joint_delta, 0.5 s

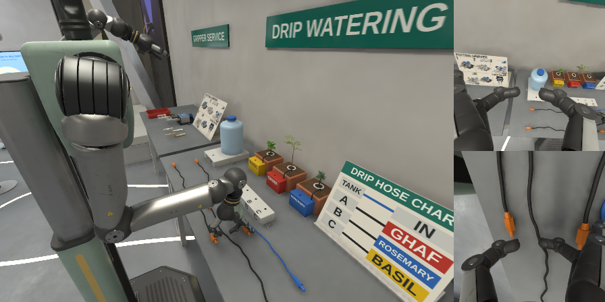R joints -13 -5 3 112 -14 -110 11, 337 -212 829, -18 0 -98, 98 -3 -18, 28, tips 0 -24 129, 23 101 131, 0 22 130, -23 101 131. L joints 91 127 -40 142 -64 18 -145, 364 458 1400, 85 -1 -53, 0 -100 2, 28, tips 0 24 129, 23 -102 129, 0 -22 131, -23 -102 129. Torso joints 861. Base. Camera 115 -714 1452, 38 80 -46, 90 -44 -3

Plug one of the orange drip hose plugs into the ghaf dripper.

R497503500490500513501501t500499501i500502498m500500500r500502498 L500500500500500500500501t500500500i500499499m500500500r500499499 B500500500
